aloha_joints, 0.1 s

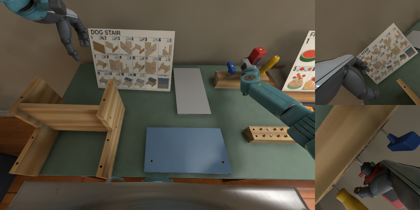R joints 54 38 -59 52 -48 -38 29, 700 -509 940, 46 -88 -6, 89 46 1, 2, tips 27 21 126, 21 43 107, 5 33 97. L joints 77 48 -43 118 60 -105 51, 493 245 1137, -1 0 -100, -100 -1 1, 59, tips 16 -9 124, 21 -83 125, 4 -83 125. Torso joints 325. Base. Camera 132 2 1369, 56 1 -83, 2 -100 0
[1.349, 0.844, -0.746, 2.054, 1.043, -1.834, 0.884, 0.61, 0.016, -0.009, 0.124, 0.021, -0.083, 0.125, 0.004, -0.083, 0.125, 0.940, 0.658, -1.030, 0.910, -0.835, -0.656, 0.514, 0.02, 0.027, 0.021, 0.126, 0.021, 0.043, 0.107, 0.005, 0.033, 0.097, 0.325, 0.000, 0.000, 0.000]

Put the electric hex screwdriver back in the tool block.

[1.351, 0.842, -0.747, 2.052, 1.042, -1.835, 0.884, 0.61, 0.015, -0.009, 0.124, 0.021, -0.083, 0.125, 0.004, -0.083, 0.125, 0.939, 0.654, -1.033, 0.899, -0.848, -0.658, 0.524, 0.09, 0.025, 0.019, 0.125, 0.022, 0.054, 0.115, 0.005, 0.045, 0.106, 0.325, 0.000, 0.000, 0.000]
